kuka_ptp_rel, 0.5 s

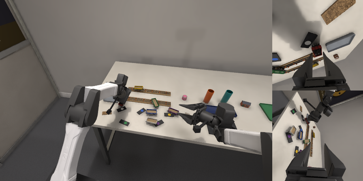R joints 9 30 113 -36 41 99, 526 -67 192, 50 84 -19, 42 -4 91, 44. L joints 3 47 73 22 97 -11, 627 296 45, 60 8 -80, 15 97 21, 34. Camera 35 23 714, 72 20 -66, 27 -96 0

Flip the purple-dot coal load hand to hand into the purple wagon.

L: PTP_REL {A1 0.00, A2 -1.84, A3 -3.10, A4 3.82, A5 0.00, A6 0.00}
